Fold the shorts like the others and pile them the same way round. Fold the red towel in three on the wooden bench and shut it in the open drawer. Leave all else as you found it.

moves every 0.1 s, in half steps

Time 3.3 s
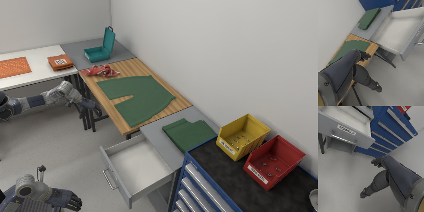C539 R412754372500600500599500515096t515488623i521606624m504606625r487607622l472604602e347753323 L411732500500600500401500485096t515512623i521394624m504394625r487393622l472396602e335728535

R497498500 L497498500
R497496500 L497496500
R500486500e501486502 L497486500e502486499
R500472500e500472500 L500472500e500472500
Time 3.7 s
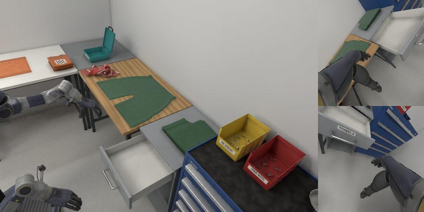C539 R413752372500600500599500515096t515488623i521606624m504606625r487607622l472604602e347752323 L411730500500600500401500485096t515512623i521394624m504394625r487393622l472396602e335727535

R497460500e500460500 L498460501e502462499
R497450500e504456499 L497452500e503456500
R499444498e510450499 L497444500e504450499
R499452498e504454499 L499450498e504454499
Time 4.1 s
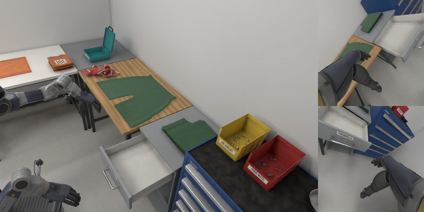C539 R412741372500600500599500515096t515488623i521606624m504606625r487607622l472604602e348742323 L411719501500600500401500485096t515512623i521394624m504394625r487393622l472396602e336717535

R497458500e500458500 L499458498e502460499
R498460501e498460501 L497460500e500460500
R498458501e500460503 L497458500e500458500
R497456500e501458502 L497456500e502456499
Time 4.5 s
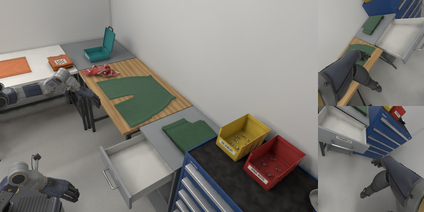C539 R412732372500600500599500515096t515488623i521606624m504606625r487607622l472604602e348733323 L411710500500600500401500485096t515512623i521394624m504394625r487393622l472396602e336708535

R497456500e500458500 L499456498e502458499
R499456498e500456500 L500456500e502458499
R499456498e500456500 L498456501e500458500
R497456500e502456499 L497456500e500458500
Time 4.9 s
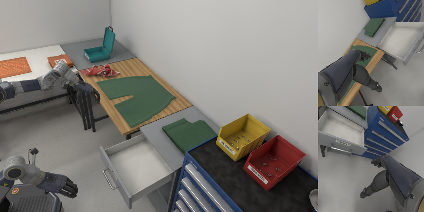C539 R412723372500600500599500515096t515488623i521606624m504606625r487607622l472604602e348723323 L411701501500600500401500485096t515512623i521394624m504394625r487393622l472396602e336698535

R497458500e500458500 L497458500e500458500
R497466500e496464501 L497464500e499464498
R498478501e493474504 L497478500e497474500
hold
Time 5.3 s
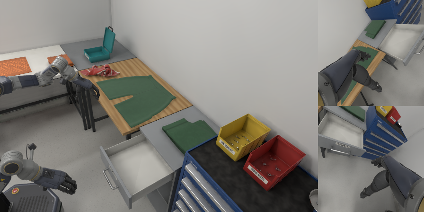C539 R412717372500600500599500515096t515488623i521606624m504606625r487607622l472604602e347716323 L411695500500600500401500485096t515512623i521394624m504394625r487393622l472396602e335690535

hold
R499498498
hold
L497496500
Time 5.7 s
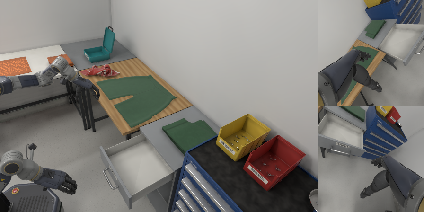C539 R412717372500600500599500515096t515488623i521606624m504606625r487607622l472604602e347715323 L411695501500600500401500485096t515512623i521394624m504394625r487393622l472396602e335690535

L497496500
B503503501
B509508502
B515513503
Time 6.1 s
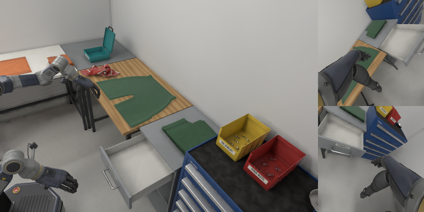C539 R414716375500600500599500516096t515488623i521606624m504606625r487607622l472604602e349715325 L412694503500600500401500484096t515512623i521394624m504394625r487393622l472396602e336690537

B520517505
B525522506
B531527507
B535531508
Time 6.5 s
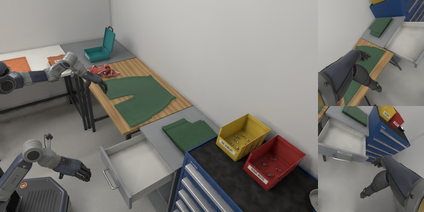C539 R425717389500600500598500518096t515488623i521606624m504606625r487607622l472604602e360715337 L421695517500600500402500483096t515512623i521394624m504394625r487393622l472396602e343690549

B539535510
B543538510
B546541511
B548543512
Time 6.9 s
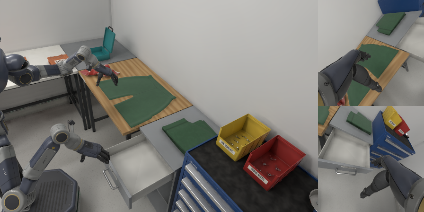C539 R443717414500600500598500521096t515488623i521606624m504606625r487607622l472604602e378715358 L434695542500600500402500479096t515512623i521394624m504394625r487393622l472396602e355690570

B551545512
B553546512
B553547513
B553548513
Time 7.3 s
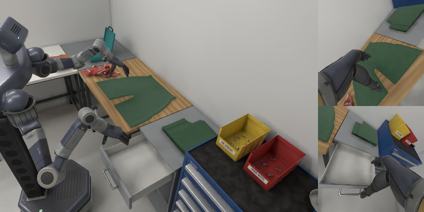C539 R462717444500600500597500524096t515488623i521606624m504606625r487607622l472604602e399715385 L448695571500600500403500476096t515512623i521394624m504394625r487393622l472396602e368690596

B553547512
B552546512
B550545512
B548543512
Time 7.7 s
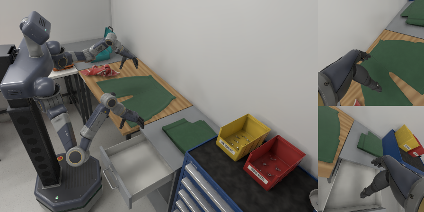C539 R480717474500600500596500528096t515488623i521606624m504606625r487607622l472604602e419715413 L462695601500600500404500472096t515512623i521394624m504394625r487393622l472396602e381690622

B546540511
B542537510
B538534509
B534530508
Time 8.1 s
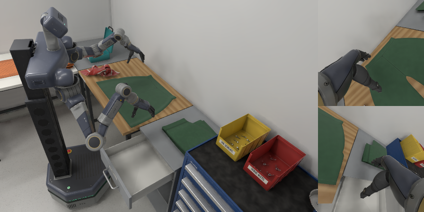C539 R493717498500600500595500531096t515488623i521606624m504606625r487607622l472604602e435715436 L471695624500600500405500469096t515512623i521394624m504394625r487393622l472396602e390690644

B530526507
B524521506
B519517505
B513512503
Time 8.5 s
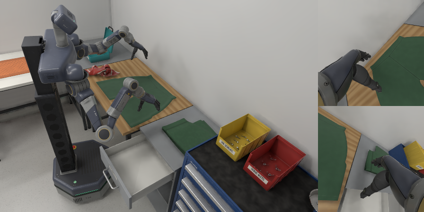C539 R501716512500600500595500532096t515488623i521606624m504606625r487607622l472604602e444715450 L476695638500600500405500468096t515512623i521394624m504394625r487393622l472396602e395690658

B507507501
hold
hold
hold
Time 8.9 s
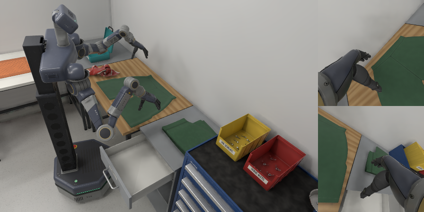C539 R501716513500600500595500532096t515488623i521606624m504606625r487607622l472604602e446715453 L476695639500600500405500468096t515512623i521394624m504394625r487393622l472396602e396690660

hold
hold
hold
hold
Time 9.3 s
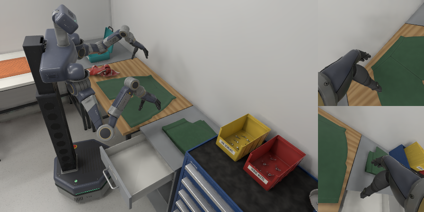C539 R501717513500600500595500533096t515488623i521606624m504606625r487607622l472604602e446715453 L477695639500600500405500468096t515512623i521394624m504394625r487393622l472396602e396690660

hold
B501503497
B505513487
B511527473
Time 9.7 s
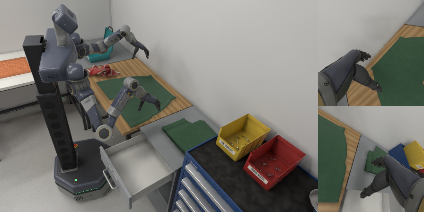C539 R500717512500600501595500530096t515488623i521606624m504606625r487607622l472604602e444715454 L479694638500600500405500470096t515512623i521394624m504394625r487393622l472396602e398690662

B516539461
B518543457
B517540460
B512530470
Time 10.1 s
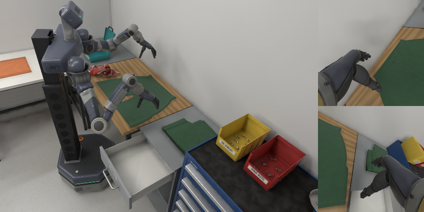C539 R499716518500600499598500518096t515488623i521606624m504606625r487607622l472604602e436715464 L493695646500600499402499482096t515512623i521394624m504394625r487393622l472396602e414690676

B506515484
hold
hold
hold
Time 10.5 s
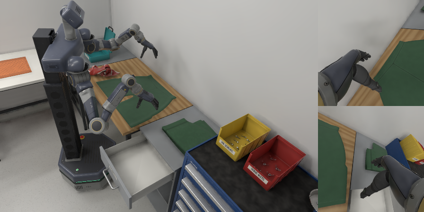C539 R498716516500600500599500517096t515488623i521606624m504606625r487607622l472604602e433715466 L494694644500600500401500484096t515512623i521394624m504394625r487393622l472396602e419690678

hold
hold
hold
hold
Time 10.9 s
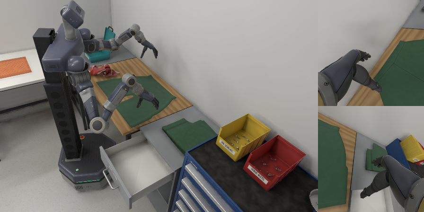C539 R498717517500600500599500517096t515488623i521606624m504606625r487607622l472604602e434715466 L495695645500600500401500483096t515512623i521394624m504394625r487393622l472396602e418690678

hold
R493504498500492500500t500502500i500499500r500498500l500499501 L505506491502504499500t500498500i500501500m500501500r500502500l500501501
R492510499500484500500t500508502i500496501m500498500r500496500l500497501 L514516486504506499500t500492502i500504501m500502500r500504500l500503501
R490514501500478500500t500505501m500496500l500498501 L520522483504508499500t500495501m500504500l500502501
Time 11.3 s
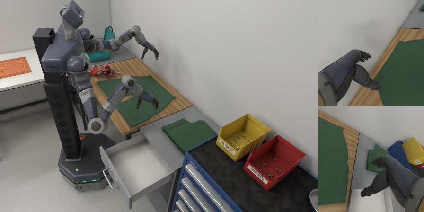C539 R497718516500600500597500525096t515492624i521603625m504605625r488604622l472602603e432716466 L497697643500600502401500486096t515508624i521397625m504395625r488396622l472398603e419691678

R490514501500476500500i500497501r500497500 L520524481504510499500i500503501m500504500r500503500
R489514499500476500500t500502501i500497501m500500501r500498500l500499501 L522526479504510499500t500497501i500503501m500501500r500502500l500501501
R486516499502474499500t500501500i500497500m500496500r500496500l500500501 L522526476506512498500t500499500i500503500m500504500r500504500l500501501
R486518499502472499500t500504501i500498501m500499500r500497500l500497502 L524526475506512498500t500496500i500502500m500501500l500503502
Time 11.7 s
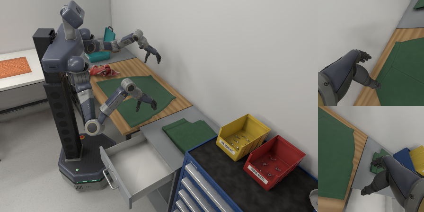C539 R495722516500600500590500543090t515495625i521599626m504601626r488600622l472601604e427719466 L502703638501600506400501495089t515505625i521401626m504399625r488400622l472399604e422693675

R486518499500472500500t500512502i500495501m500496500r500496500l500496502 L525528477506512498500t500489501i500504501m500503500r500504500l500504502
R486518499500470500500t500502500i500497500m500496500 L526532475506512498500t500499500i500501500m500501500
R487520500500468500500t500506501i500497500m500497500r500497500l500497501 L528532474506512498500t500491501i500506501m500505500r500504500l500503502
R486520499500468500500t500495499i500502499r500498500l500499500e483502496 L529532473506514498500t500502499i500500499m500503500l500501500
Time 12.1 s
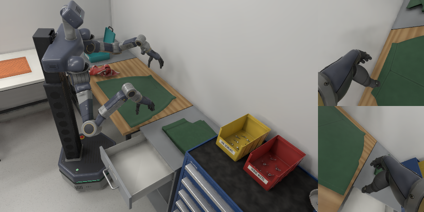C539 R492726516500600500578500563080t515501626i521595626m504598626r488596622l472597606e422722466 L509710633503599510400502504078t515497626i521405626m504403625r488404622l472403606e425695672

R484520500500468500500t500499499i500499499m500496500r500496500e485502494 L529532473506514498500t500500499i500502499m500505500r500504500l501503501
R483520498500468500500t500498498l500498501 L528534471506514498500i500501499m500504500
R484522500500466500500t500500499i500497500m500496500r500496500l501496502 L528534471507514496500t500499500i500504500m500505500r500503500l500501501e516504484
R484522500500466500500t500502500i500496500m500496500 L531534472507514496500t500495500m500501500e517502483
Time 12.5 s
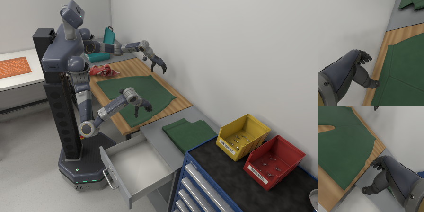C539 R489731516500600500560500580079t515500624i521594626m504594626r488592622l472594607e419722465 L516718627506599515401503515075t515498625i521408625m504408625r488408621l473408608e428697668

R484522500500466500500t500506501m500498500r500496500l500496502 L531534472506514498500t500486500i500507501m500503500r500504500l499501500e517504480
R483522498500464500500t501520500i500490500m500495499 L531536472506514498500t500499500i500501500m500501500e519506479
R483522498500464500500t500502500i500496500m500495500r500496500l500496501 L531536472507514496500t500490500i500506500m500506500r500504500l500503501
R483520498500466500500t500500499i500497500 L531536472507514496500t500503500i500500499m500503500
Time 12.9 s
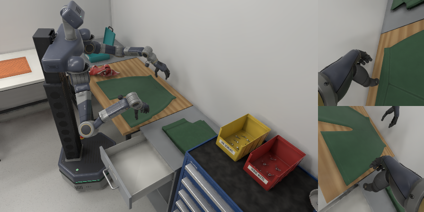C539 R486736516500600500536500593062t516510625i521586626m504588625r488588622l472589609e418723465 L523726621509598519403503526062t515489625i521413626m504411625r488412621l472410609e432697664

R484520500500466500500t500503499i500495500m500496500r500496500l500497500 L531534472507516496500t500496500m500501500r500503500l500503501
R483522501500464500500t500516498i500490499m500495499 L531534472506516498500t500486498i500506500m500504500r500503500
R483522501500466500500t499502500i500497500m500496500r500496500l500497500 L531536472506514498500t500499500i500505500m500505500r500504500l500504500
R484520500500466500500r500498500 L528534471507514496500
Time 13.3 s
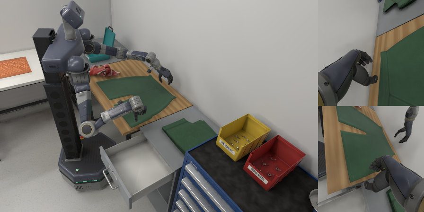C539 R483741516500600500511500599050t515516624i521580625m504583625r488584622l472586609e419722465 L531734614512597523407503537052t515483624i521417625m504416625r488416621l473415609e437698658

R484520500500466500500t500495500i500502500m500497500r500497500l500496500 L527532473507514496500t500500499i500502500r500504500l500504500
R484520500500468500500t500499500e512488495 L528532474506514498500t500501500i500502500m500503500l500502500
R486520499500470500500i500499500m500498500 L528532474506512498500
R486518499500470500500 L526530475506512498500
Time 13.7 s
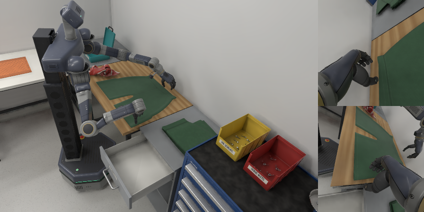C539 R480746515500600500487500599053t515513624i521581625m504581625r488582622l472583609e420721464 L537741609516595527411502546052t515486624i521419625m504419625r488419621l473417609e441698652

R486518502500470500500 L525530477506512498500
R486516502498472501500 L525528479505512496500
R487516500498474501500 L522526479505512496500
R487514500500476500500e514484488 L520524481503510497500
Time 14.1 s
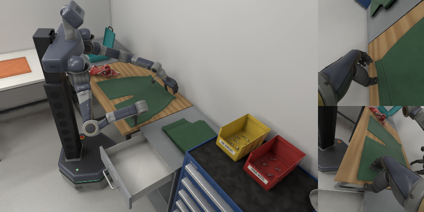C539 R478749515500600500468500595053t515513624i521580625m504580625r488582622l472583609e423720465 L542747604519594529415501553052t515486625i521419625m504419625r488419621l473417609e444699645

R488514502500476500500e513476481 L520522481504510499500
R490512501500478500500e513480487 L519520482504508499500
R490510501500482500500 L516518484503508497500
R493506501500490500500 L508510494
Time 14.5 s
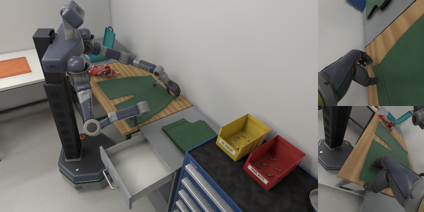C539 R476752515500600500453500588053t515513624i521580625m504580625r488582622l472583609e425716462 L547752600522593530419500559052t515486625i521419625m504419625r488419621l473417609e447698638

hold
hold
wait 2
L496498501
R497498503
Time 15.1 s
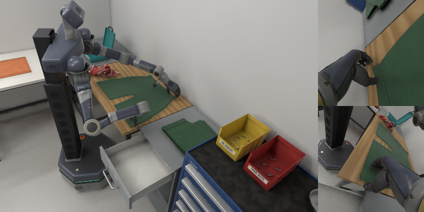C539 R476752515500600500452500588053t515513624i521580625m504580625r488582622l472583609e425716462 L547752600522593530419500559052t515486625i521419625m504419625r488419621l473417609e447698638

hold
hold
hold
R497506500 L497504503
R498512501 L497510503
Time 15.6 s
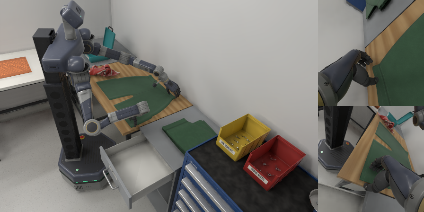C539 R476752516500600500452500588053t515513624i521580625m504580625r488582622l472583609e425717462 L547752600522593530419500559052t515486625i521419625m504419625r488419622l473417609e447698638

R498514501 L498512501
R498514501 L498512501
R498514501 L498514501
R498514501 L498514501
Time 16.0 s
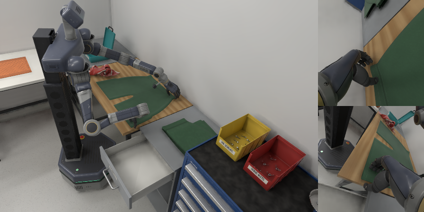C539 R476756516500600500452500588053t515513624i521580625m504580625r488582622l472583609e424718463 L547755601522593530419500559052t515486625i521419625m504419625r488419622l473417609e447699637

R498514501 L498514501
R498512501 L498512501
R498508501
L497506503
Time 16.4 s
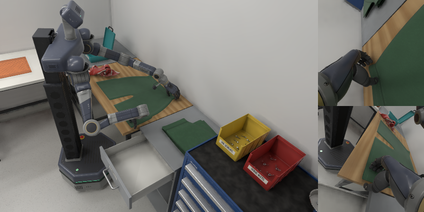C539 R476758516500600501452499588052t515513624i521580625m504580625r488582622l472583609e424718464 L547758600523593530419501559052t515487625i520420625m504419625r488419622l473417609e447700636

hold
Rm500501501 Li501500500
Rr500497500l500498500 L497504503501500502500r500502500l500502500
Rt500505500i500498500m500499500r500493500l500494500 Lt501495500i501503500m500501500r500506500l500506500
R498506501t500502500i500499500r500498500l500499500 Lt501489499i500506500m500503500
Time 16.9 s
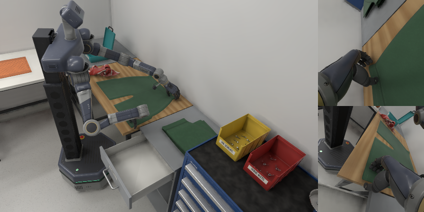C539 R476758516500600501452499588049t515515625i521579625m504579625r488577622l472579609e424719464 L548758600523593530419501559050t515485625i521420625m504420625r488423622l473421609e447700636

Rt500505499i500497500m500499500r500495500l500496500 L497502503t501483497i500510499m500505499
R500504500t500501500m500498501r500501500l500501500 Lt501480496i500513499m500507499r500503500l500503500
Rt500506499i500497500m500499500r500497500l500497500 Lt500505500i501499500m500501500r500498500l500497500
Rt500501500m500498500r499500500l501500500 Lt499512502i501497501m500501501r500499500l500499500
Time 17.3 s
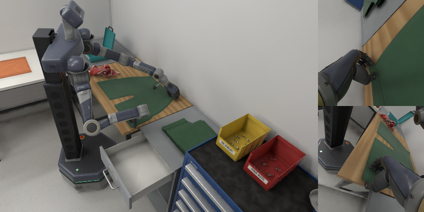C539 R476758516499600501452499588044t515519624i521578625m504578625r488576622l472578609e424719464 L548758600522593530419500559033t515474623i521429624m504425625r488425622l472422609e447700636

Rt500505500i500497500m500499500r500497500l500497500 Lt499512502i501495501
Rt501511499i500493500m500497500r500497500l500497500 Lt500506501i501495501
Rt500501500i500499500m500500501
Rt500508499i500494500m500497500r500498500l500498500 Lt500500501i500498501r500504500l500503500
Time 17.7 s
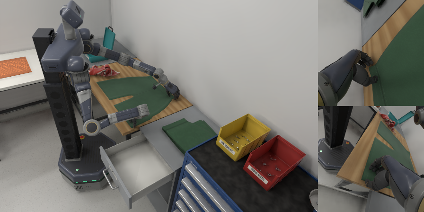C539 R476758516500600501452499588037t515525624i521576625m504576625r488573622l472575609e424719464 L547757601522593530419500559042t515483624i521427625m504425626r488424622l472422609e447700636

R500504497t501515496i500488498m500494499r500497500l500497500 Lt500494499i500501500m500502499r500507500l500507500
Rt502523493i500485497m500492498 Lt501487498i500505499m500503499l500506500
Rt502520493i500485497m500492498r500497500l500497500 L498502501t502478495i500510498m500506499r500504500l500504500
Rt500507498i500492499m500495500r500496500l500496500 Lt502477494i500512498m500507499l500502500
